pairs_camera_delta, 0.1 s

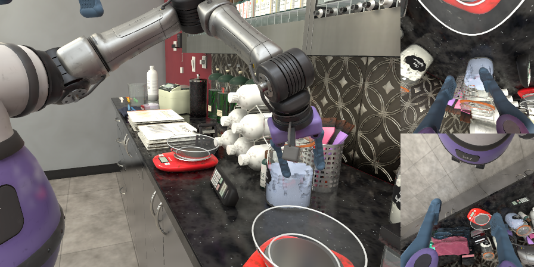R -157 -141 322, -1 97 26, 42 -23 88, 100. L 203 62 608, 33 74 59, -94 25 21, 49. Camera 354, 1 -97 -26

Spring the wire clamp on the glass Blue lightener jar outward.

R: position x=+0 y=+0 z=+1 | L: position x=-2 y=-26 z=+12 rotation rx=+0.0 ry=+0.0 rz=+0.1
